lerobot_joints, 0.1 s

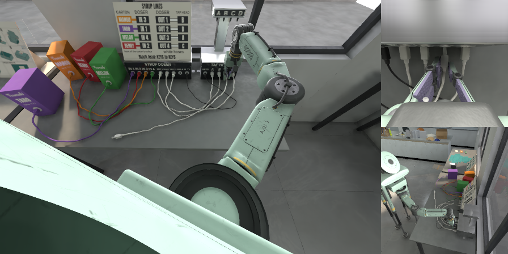R joints 21 95 -89 55 91 -81 11, 939 104 65, 20 9 -98, 40 -92 0, 15. Torso joints 608. Base. Head 24 57. Camera 220 29 544, 50 22 -84, 41 -91 0
{"j1.pos": 20.5, "j2.pos": 95.1, "j3.pos": -89.0, "j4.pos": 54.9, "j5.pos": 91.2, "j6.pos": -81.3, "j7.pos": 11.2, "grip.pos": 12, "t1.pos": 607.7, "forward.pos": 0.0, "left.pos": 0.0, "turn_left.pos": 0.0, "pan.pos": 24.0, "tilt.pos": 56.9}

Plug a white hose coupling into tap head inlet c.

{"j1.pos": 19.5, "j2.pos": 95.0, "j3.pos": -88.9, "j4.pos": 52.9, "j5.pos": 91.1, "j6.pos": -81.3, "j7.pos": 10.3, "grip.pos": 8, "t1.pos": 607.7, "forward.pos": 0.1, "left.pos": 0.2, "turn_left.pos": 0.0, "pan.pos": 24.1, "tilt.pos": 56.8}
